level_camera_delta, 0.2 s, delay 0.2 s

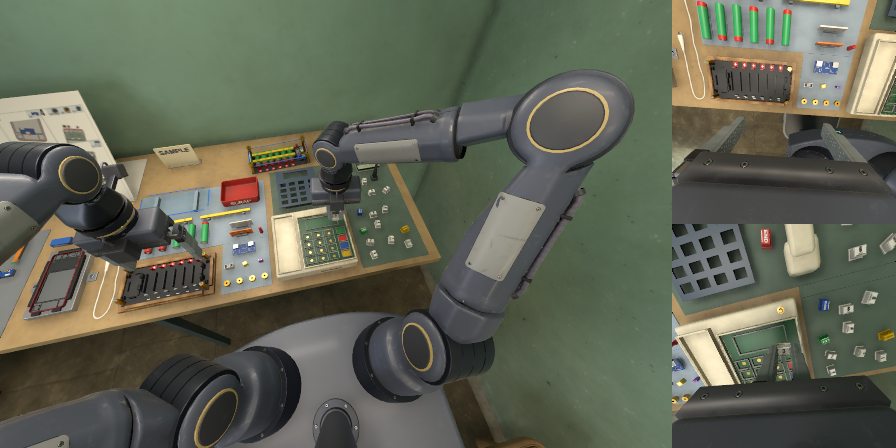R 0 532 370, 0 100 0, 100 0 7, 17. L -326 429 199, 0 100 0, 98 0 20, 110. Base. Head -12 57. Camera 607, 0 84 54, 100 0 0

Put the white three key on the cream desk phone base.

R482512471499483501498 L500500500500500500500 B500500500
